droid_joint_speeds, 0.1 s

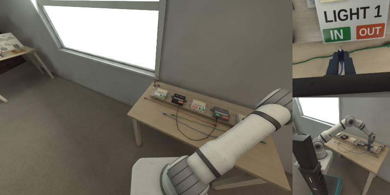R joints 64 53 77 0 49 -34, 349 -583 860, 0 0 -100, -49 -87 0, 10. Torso joints 516. Base. Camera 5 148 1551, 71 -2 -70, -2 -100 0

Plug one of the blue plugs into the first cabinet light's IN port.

[-0.02, 0.06, -0.11, 0.00, 0.05, 0.02, 1.00, 0.000, 0.000, 0.000, 0.00]
